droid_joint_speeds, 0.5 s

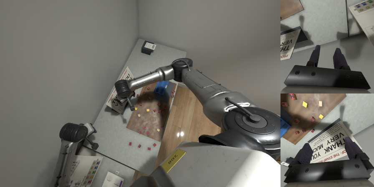R joints 52 32 -81 104 56 -86 71, 436 -107 288, 0 0 -100, 0 100 0, 94. L joints 22 34 -43 115 41 -105 51, 400 190 298, 0 0 -100, 0 100 0, 40. Torso joints 722. Base. Head -40 69. Camera 203 -36 965, 28 -23 -93, -64 -77 0

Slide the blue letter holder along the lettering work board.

[-0.01, 0.10, -0.04, 0.01, 0.00, 0.09, -0.27, 0.43, 0.00, 0.00, 0.00, 0.00, 0.00, 0.00, 0.00, 0.57, 0.000, 0.000, 0.000, 0.000, 0.00, 0.00]
